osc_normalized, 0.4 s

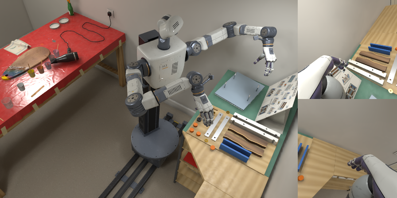R 551 -73 1222, 0 0 -100, 100 0 0, 96, tips 15 -12 123, 21 106 124, 4 106 125, -13 107 122, -28 104 102. L 448 479 1228, -5 -22 -98, -98 21 0, 96, tips 15 12 123, 23 -106 124, 6 -106 125, -10 -40 66, -21 -39 60. Base. Camera 1120 -781 2296, -57 36 -74, 53 85 1

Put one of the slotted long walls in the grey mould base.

[0.000, 0.000, 0.000, 0.000, 0.000, 0.000, -1.00, 0.000, 0.000, 0.000, 0.000, 0.000, 0.000, 0.000, 0.000, 0.000, 0.000, 0.000, 0.000, 0.000, 0.000, 0.000, 0.261, 0.013, -0.514, -0.111, -0.043, -0.357, -1.00, 0.000, 0.000, 0.000, 0.000, 0.000, 0.000, 0.000, 0.000, 0.000, 0.000, 0.000, 0.000, 0.000, 0.000, 0.000, 0.000, 0.000, 0.000]
